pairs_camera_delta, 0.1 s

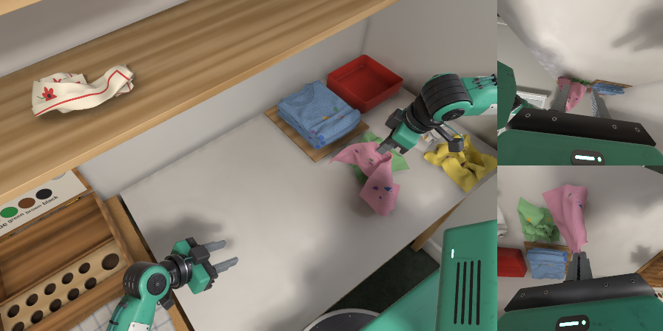R 333 -44 848, -23 42 88, -54 70 -48, 3. L -53 209 817, 70 -8 71, -58 -64 51, 42. Base. Camera 938, -7 -58 -81

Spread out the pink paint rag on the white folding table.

R: position x=-16 y=-9 z=-19 rotation rx=+1.6 ry=-6.1 rz=-5.0 grip=-3 | L: position x=+0 y=+0 z=+0 | base forward=+0 left=+0 turn_left=+0.0
